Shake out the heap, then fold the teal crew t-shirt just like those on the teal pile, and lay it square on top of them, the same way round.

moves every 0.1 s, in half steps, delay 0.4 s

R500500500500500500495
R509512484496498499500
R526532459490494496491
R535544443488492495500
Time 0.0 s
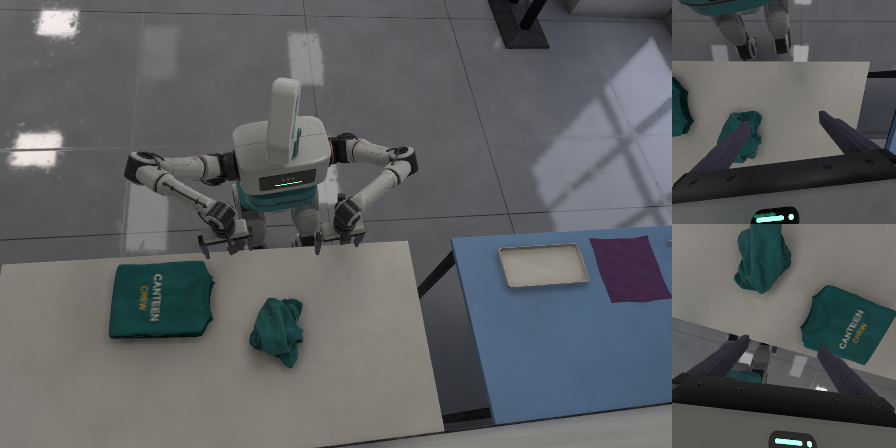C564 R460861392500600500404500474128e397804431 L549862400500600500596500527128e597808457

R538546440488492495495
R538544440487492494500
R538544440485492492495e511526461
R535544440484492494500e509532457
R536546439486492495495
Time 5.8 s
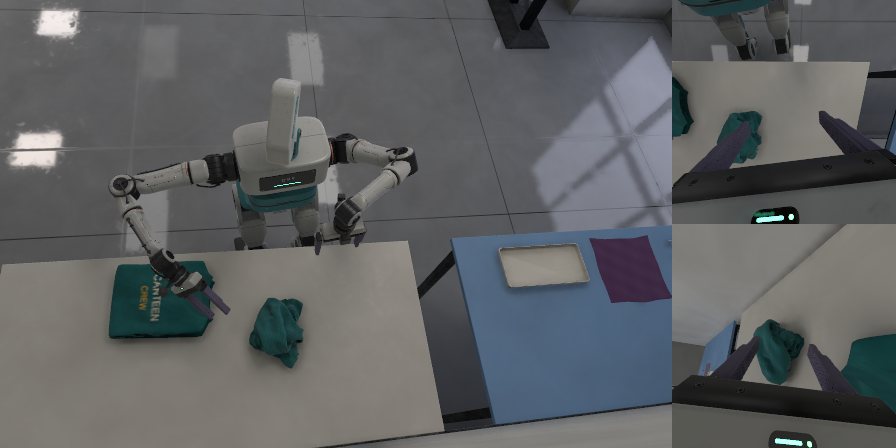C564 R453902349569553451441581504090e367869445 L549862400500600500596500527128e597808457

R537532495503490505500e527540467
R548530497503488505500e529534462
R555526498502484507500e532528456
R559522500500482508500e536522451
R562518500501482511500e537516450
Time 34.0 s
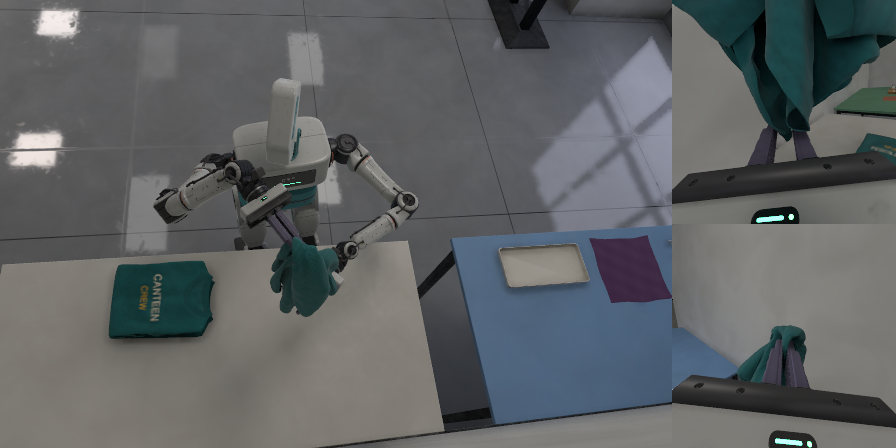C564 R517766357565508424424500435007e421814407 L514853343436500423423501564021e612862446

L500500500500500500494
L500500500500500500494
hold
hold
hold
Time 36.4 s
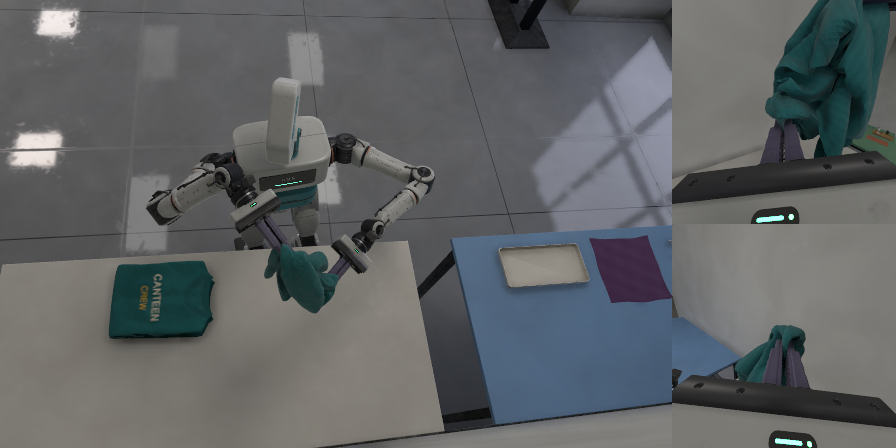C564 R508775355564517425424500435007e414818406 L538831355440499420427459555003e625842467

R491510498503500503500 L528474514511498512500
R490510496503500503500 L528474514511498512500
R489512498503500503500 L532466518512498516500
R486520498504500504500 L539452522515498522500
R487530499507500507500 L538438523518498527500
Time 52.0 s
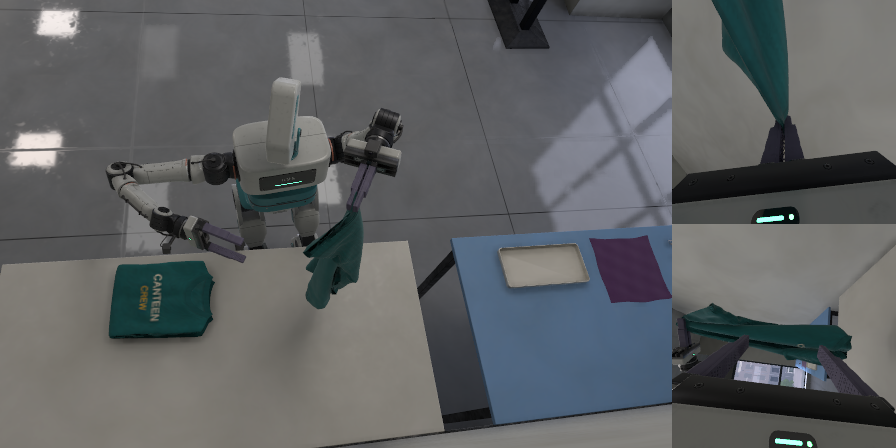C564 R475828379594501466499600500128e364855453 L541725367466497406593483467003e578788472

R524540494472500513500
R522540493472500513500
R525542493472502513500
R525542493472502513495
R522542493472502513500
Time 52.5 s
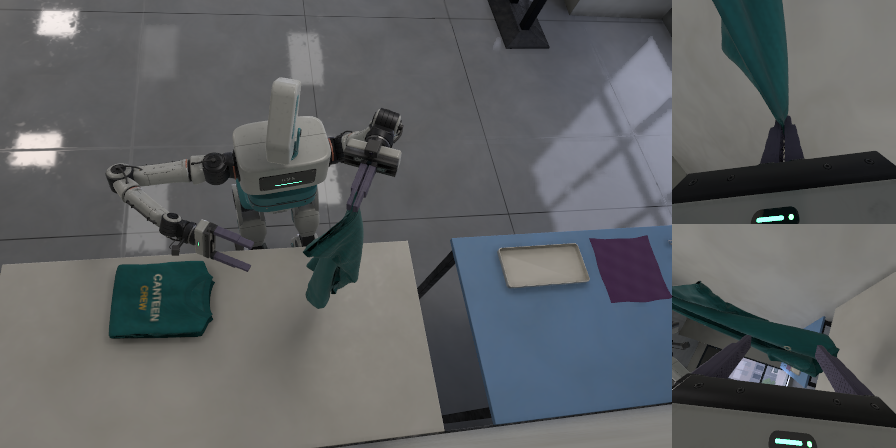C564 R481838377594502465489596475120e364856450 L541725367466497406593483467003e578788472

R524542494472500513500
R524542494472500513500
R524540492472502513495
R524540492472502513500
R522542493472502513500
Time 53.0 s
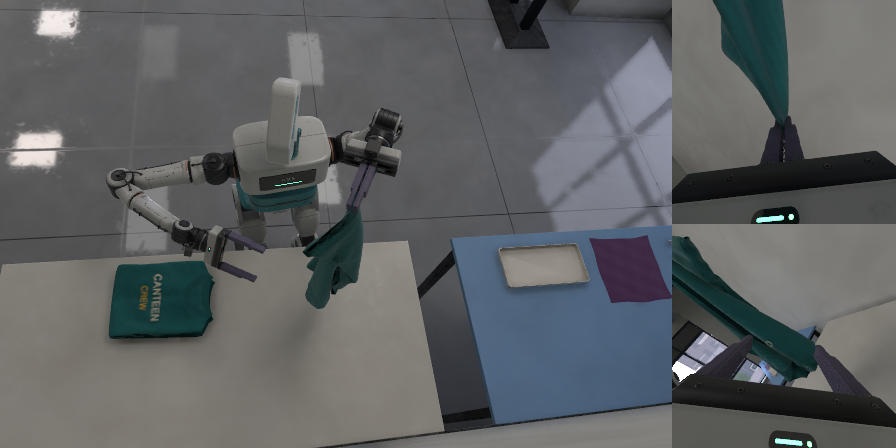C564 R488850376593503464478584450115e366856445 L541725367466497406593483467003e578788472

R522542493472502513500
R522542493472500513495
R522542493472500513500
R522542493472502513500
R522540493472502513500
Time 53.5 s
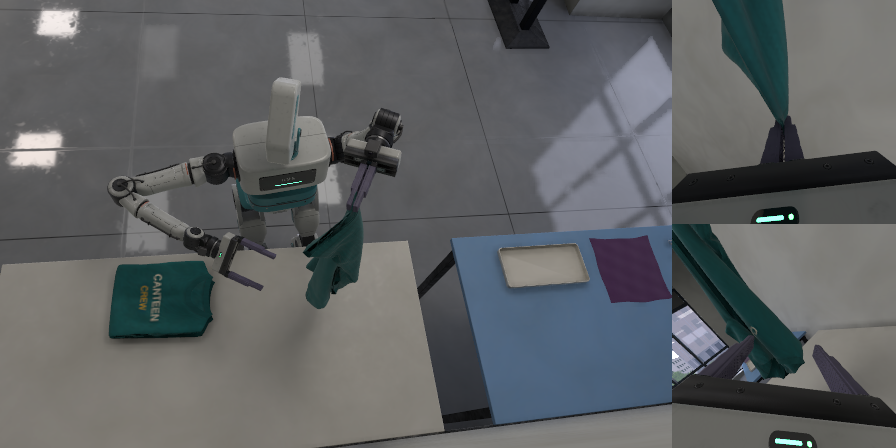C564 R495861374592504461468564430110e368858438 L541725367466497406593483467003e578788472

R522540493472500513495
R525540490472500513500
R529536489474500511500
R535526488475498510500
R540522488476496506500
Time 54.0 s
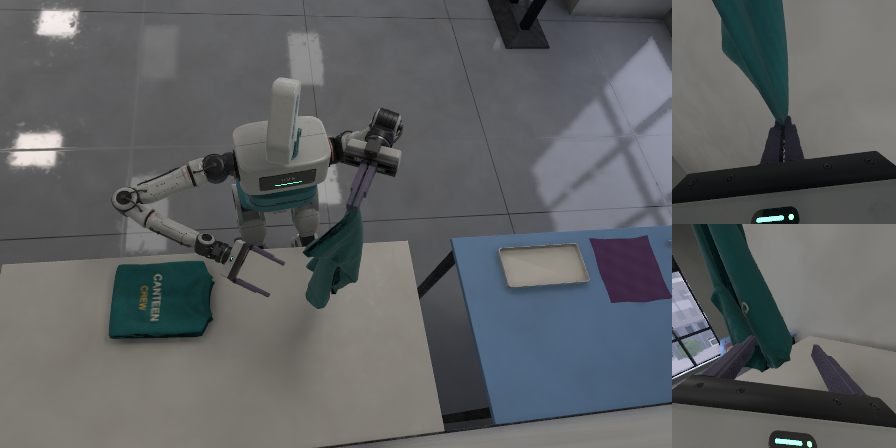C564 R502872372591505460461539416100e372863431 L541725367466497406593483467003e578788473

R545518486478494504500
R547516483479492505500
R550512483478492504500
R545514486480494504500
R526510492487496502500
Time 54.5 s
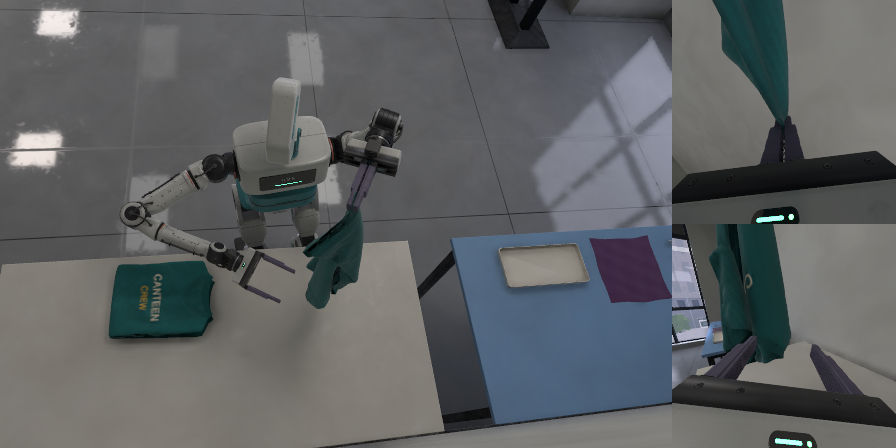C564 R512879368592502462462514409100e380870421 L541725367466497406593483467003e578788473

hold
hold
hold
hold
hold
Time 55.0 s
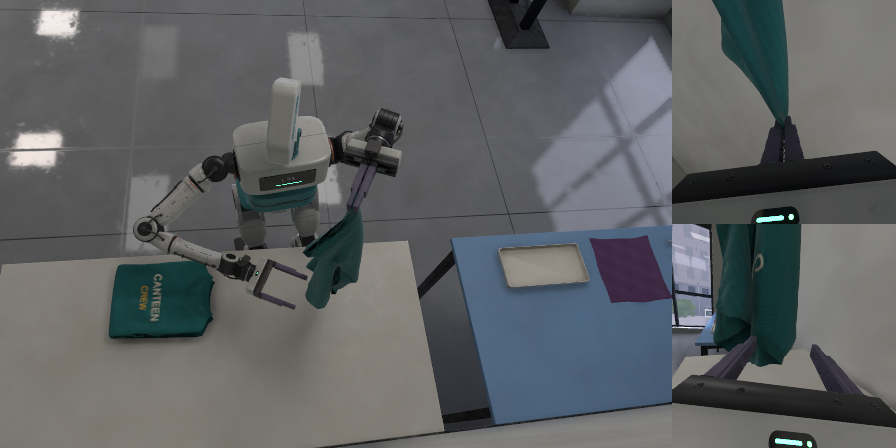C564 R521882365594499467467500406100e388879415 L541725367466497406593483467003e578788472

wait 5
R523500489500500500497
R547500481
R555500477500500503500
R552502475500500503496
R552500475
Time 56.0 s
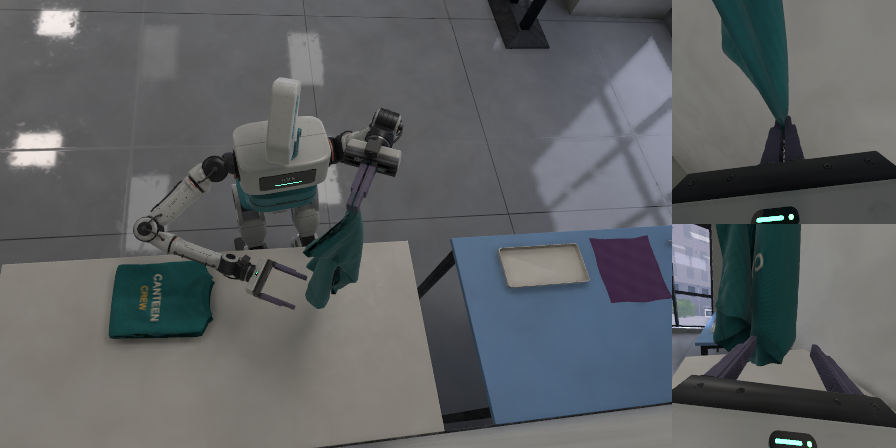C564 R522882365594499466466500406100e389878413 L541725367466497406593483467003e578788472

R553502477501500501497
R553500477
R547502478
R529502486
hold
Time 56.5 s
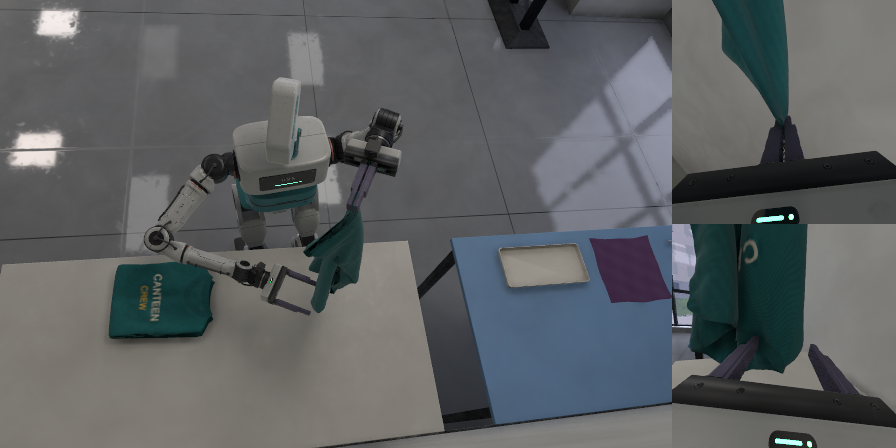C564 R537882359594500467467500406090e403873402 L541725367466497406593483467003e578788473

hold
R499500501500500500470
hold
hold
hold
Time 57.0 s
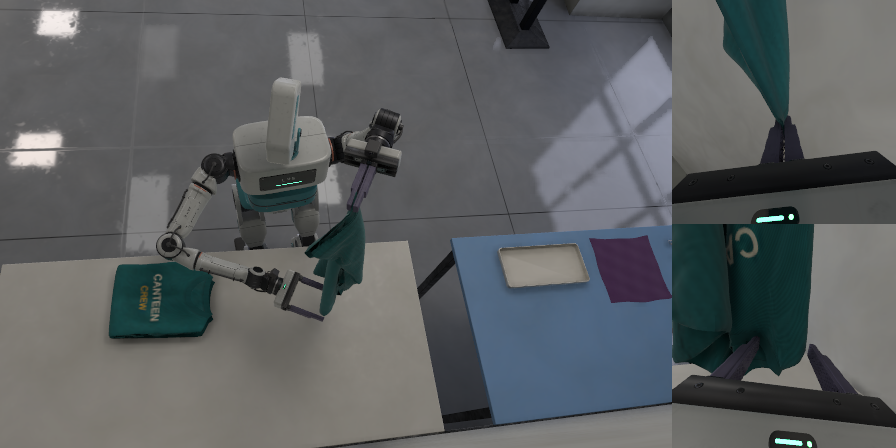C564 R545882355594500467467500406090e410872398 L541725367466497406593483467003e578788472

hold
hold
R500500500500500500490
R500500500500500500490
R500500500500500500490
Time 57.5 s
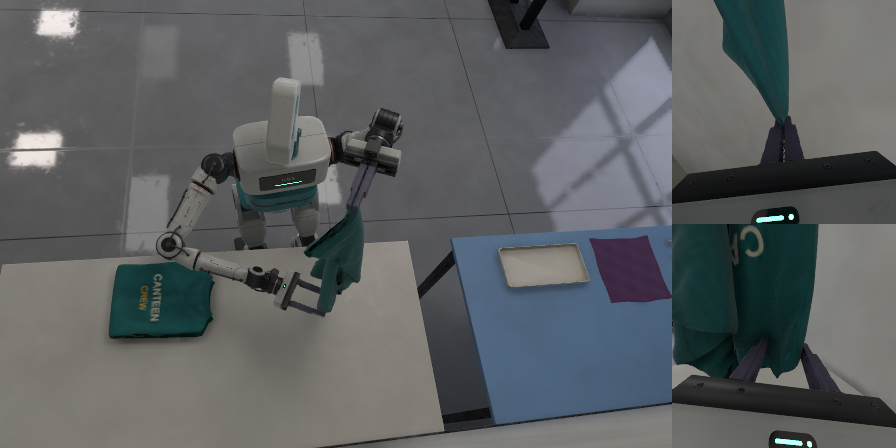C564 R545882355594500467467500406060e410872398 L541725367466497406593483467003e578788472

R500500500500500500490
R500500500500500500490
hold
hold
hold
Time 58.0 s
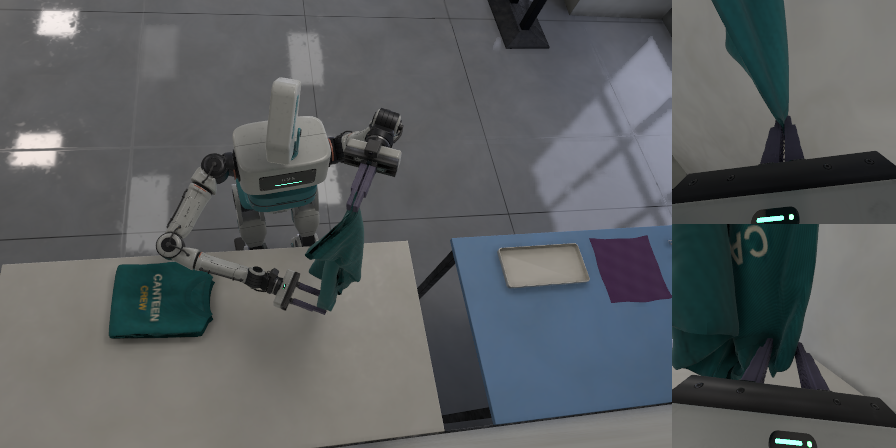C564 R545882355594500467467500406040e410872398 L541725367466497406593483467003e578788472

hold
hold
R500500500500500500490
R500500500500500500490
R500500500500500500490
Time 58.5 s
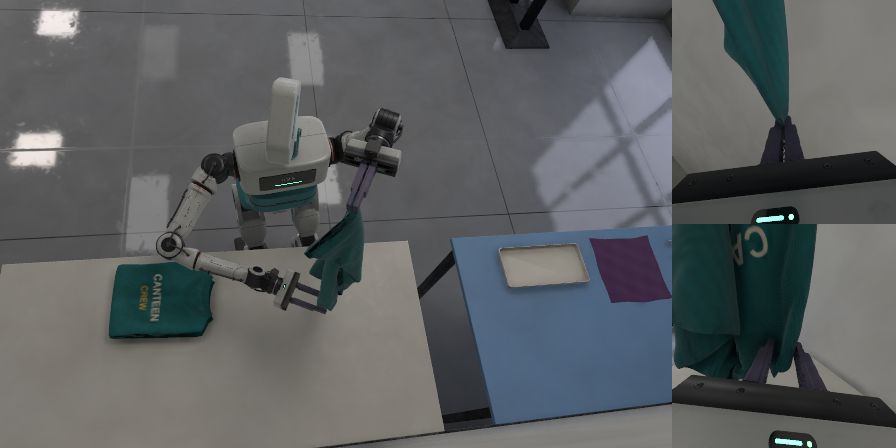C564 R545882355594500467467500406030e410872398 L541725367466497406593483467003e578788472

R501500501500500500490
R501500501500500500495
R500498500500500500495
R500500500500500500495
hold
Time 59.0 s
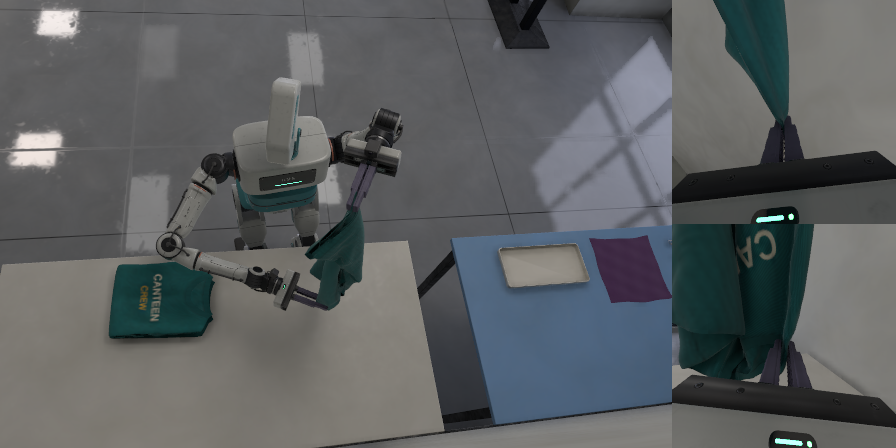C564 R545882355594500467467500406010e410872398 L541725367466497406593483467003e578788472

hold
hold
R500500500500500500490
hold
hold
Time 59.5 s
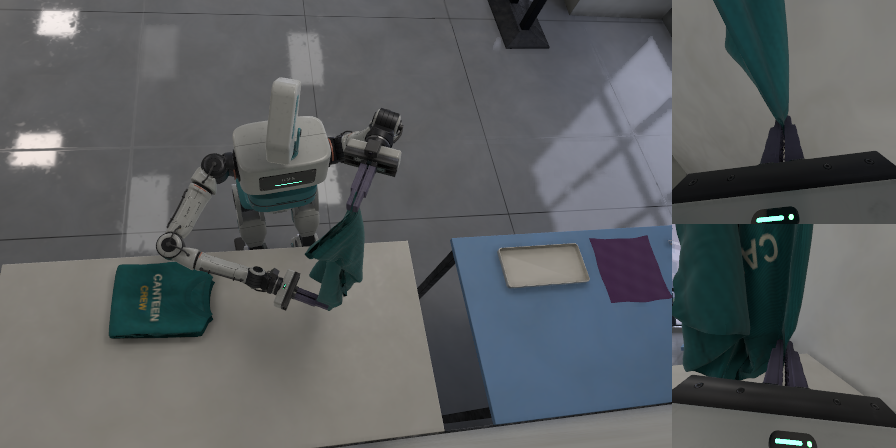C564 R545882355594500467467500406005e410872398 L541725367466497406593483467003e578788472

hold
hold
hold
hold
hold
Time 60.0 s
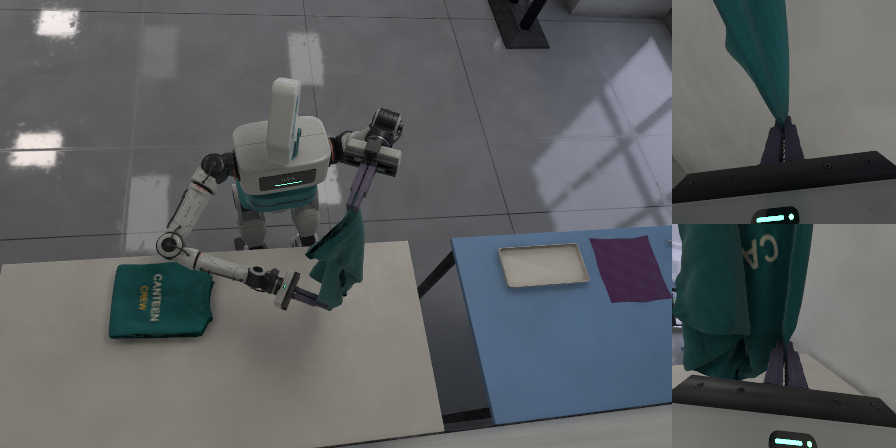C564 R545882355594500467467500406004e410872398 L541725367466497406593483467003e578788472

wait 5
R490496499496500513500 L501500499502498504500
R479492500494498527500 L504504498505498507500
R471490496495498533500 L504504501503498508500
R471492496495498533500 L504504501503498508500
R473490497493498532500 L504504498505498507500
R473490497492498533500 L504504498505498507500
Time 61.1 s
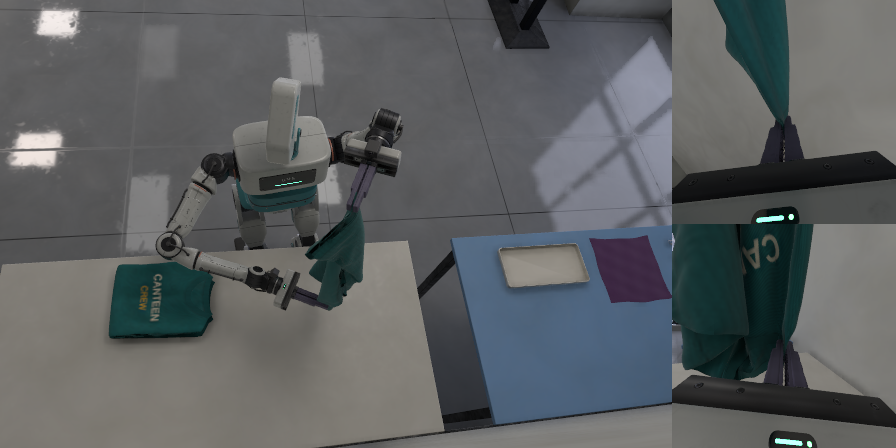C564 R544882355594506467467496406004e409860397 L541725367467497406593485468003e578788473

R471490496492498533500 L504504498506498508500
R471488496493498532500 L506504500505498510500
R470486495493500532500 L508508500503498508500
R466482493493500532500e521422540 L516510501505496510500
R463474493491502525500e505440539 L528516501509496516500
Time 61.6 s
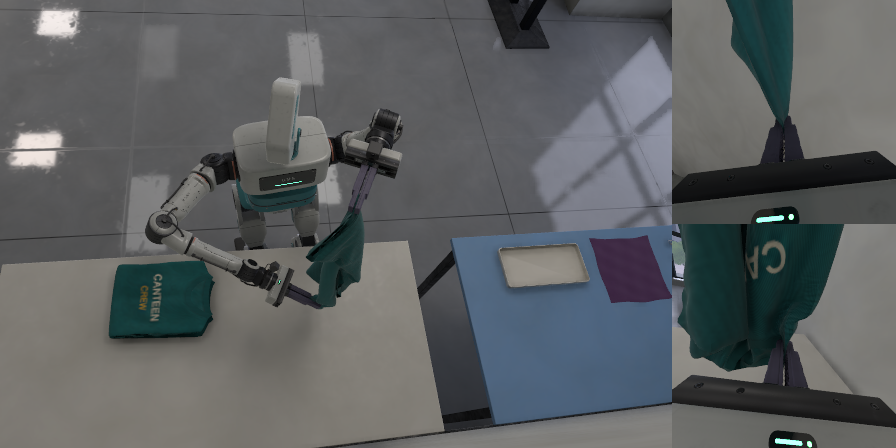C564 R536879355589532468473481406004e411829402 L542727366469499405595493469003e578788473

R459468492489506515500e494452540 L537522501511494523500
R457462491488508508500e487458542 L547526502511492526500
R457460491488508508500e485462543 L553528504513490528500
R456458492489508509500e482468543 L553530504513490528500e533512514
R454458491488508508500e477476541 L553530504514492526500e533514511
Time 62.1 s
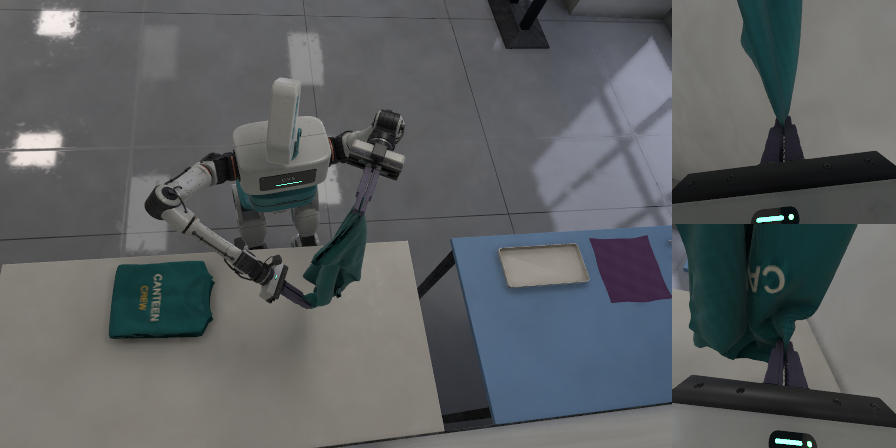C564 R526874353578551464479468408004e413810413 L548730366472501404596507472003e583788476

R453458490488508508500e471486536 L554532503514492526500e528510514
R453458490489508509500e469494531 L554530503513492528500e528512511
R454458491489508509500e468500530 L553530504513490528500e529516507
R454458491488508508500e466506526 L554530503513490528500e526514507
R454458491488508508500e460514521 L552532501513492528500e522510509
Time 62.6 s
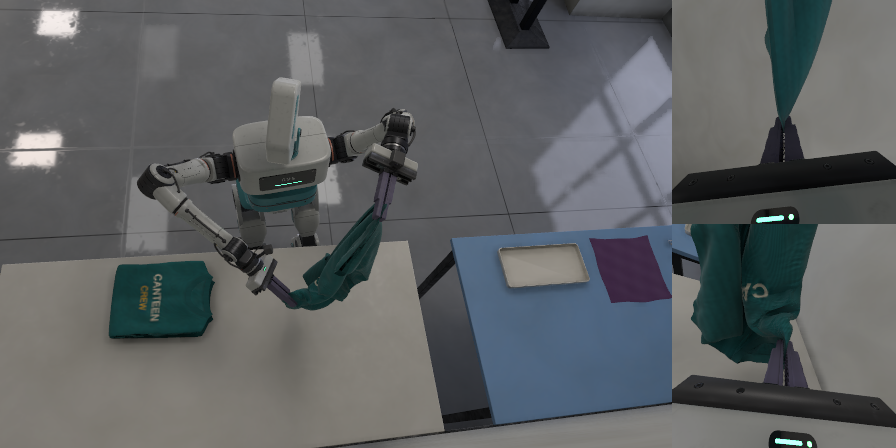C564 R514863350571552453475456414004e406803424 L562738367479506402592534482003e592791481

R454456491488508508500e460520515 L551532503513492528500
R454454491489508509500e462524512 L551534503514492526500e524516503
R456452492488508511500e466526507 L552536501513490525500e525520499
R461448492485506514500e475522504 L554540497510488528500e527520508
R466442493482504517500e483516501 L552544496509486529500e529522513
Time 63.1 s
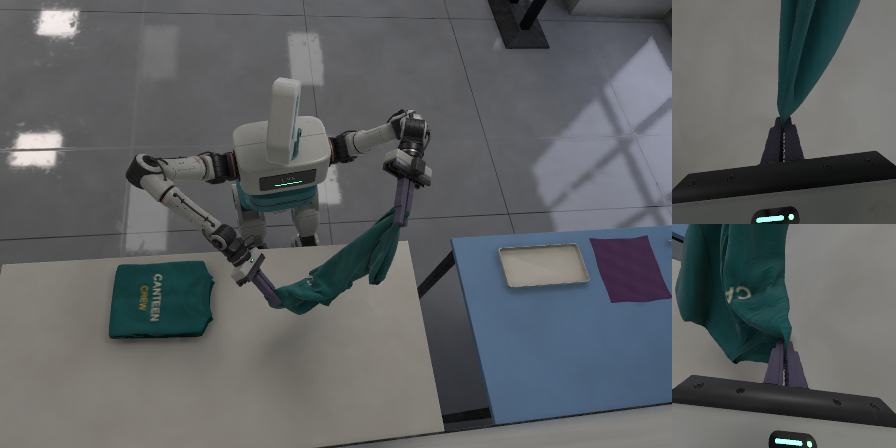C564 R501851348563551442472445421004e396806430 L577747368485512402581559495003e599794484

R469438496481504518500e489512501 L552548496507484528500e532524510
R469436496481504521500e494510497 L551552494507482528500
R469434496481504521500e497508495 L551552494506482529500
R469434496481502521500e498506493 L551552494506484529500e526524507
R470434497480502519500e501504493 L551552494507484528500e527528500
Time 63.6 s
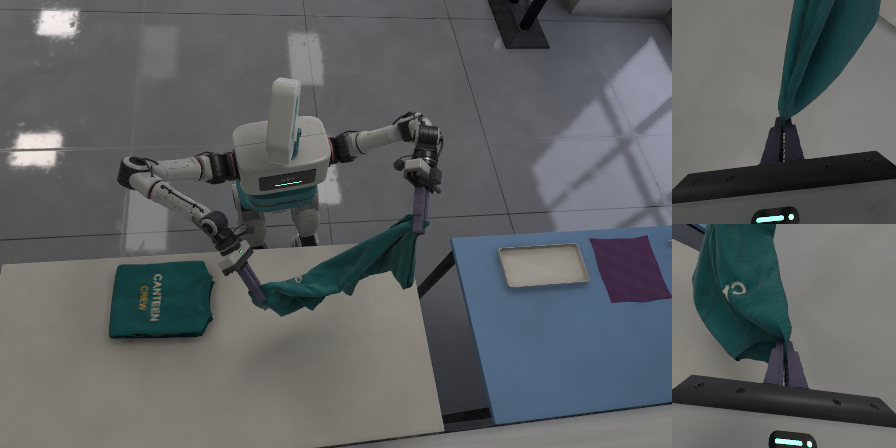C564 R490836346553550432476431431004e389811431 L591758368492518402563577509003e607800485

R470436497480504519500e502504491 L552554493507484528500e520522502
R469434496481504518500e507504490 L552554493507482528500
R469432496483504519500e508496494 L551552494507482528500
R470432497481504521500e508494494 L548552495506484529500
R470432497480504519500e508492497 L551554494506484529500
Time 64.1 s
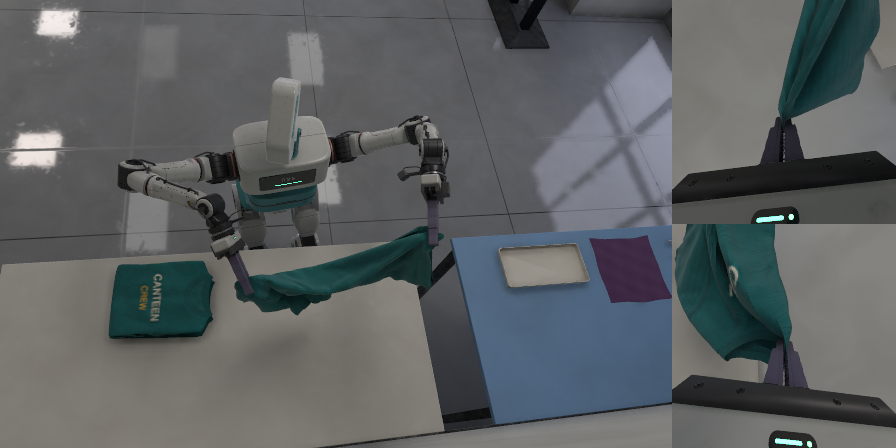C564 R482820345543547423488418444004e389813429 L604771366501522403540589521003e613806487

R471434496480504519500 L551554494507484528500
R473436497481502518500 L545550495508484526500
R482460500489502512500 L530530497504490517500
L511510499500496506500
hold
